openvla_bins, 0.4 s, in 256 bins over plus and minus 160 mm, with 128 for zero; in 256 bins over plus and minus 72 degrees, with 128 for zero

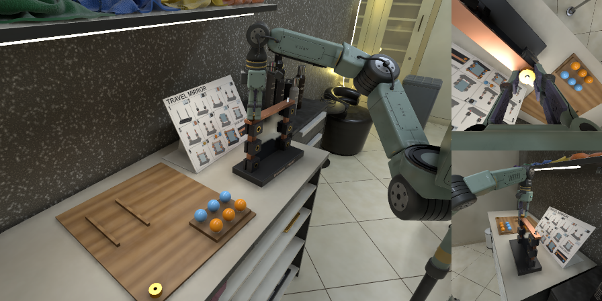R 93 -129 966, -1 87 50, 1 50 -87, 27. Base. Camera 625, 1 -87 -50

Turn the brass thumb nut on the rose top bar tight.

128 128 128 128 128 129 82 128 128 128
